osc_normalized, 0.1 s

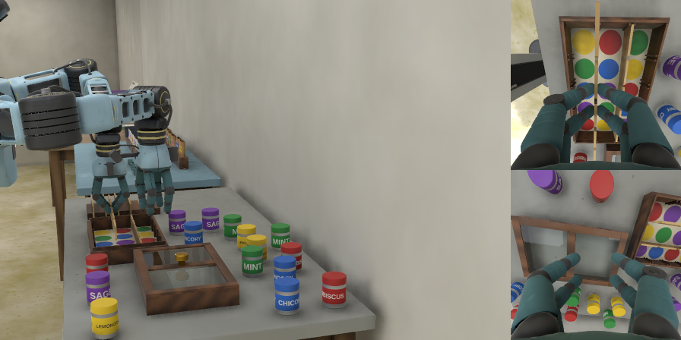R 381 -291 161, 0 0 -100, 0 100 0, 41, tips 19 -29 131, 19 29 131, -19 29 131, -19 -29 131. L 343 -10 97, 1 4 -100, 99 -14 0, 0, tips 19 7 130, 19 -7 130, -19 -7 130, -19 7 130. Base. Camera 25 -1636 502, 39 90 -19, 91 -40 -1

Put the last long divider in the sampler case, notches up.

[0.000, 0.000, 0.000, 0.000, 0.000, 0.000, 0.26, 0.000, 0.000, 0.000, 0.000, 0.000, 0.000, 0.000, 0.000, 0.000, 0.000, 0.000, 0.000, 0.005, -0.004, -0.033, -0.010, 0.001, 0.001, 1.00, 0.000, 0.000, 0.000, 0.000, 0.000, 0.000, 0.000, 0.000, 0.000, 0.000, 0.000, 0.000, 0.000, 0.000, 0.000]
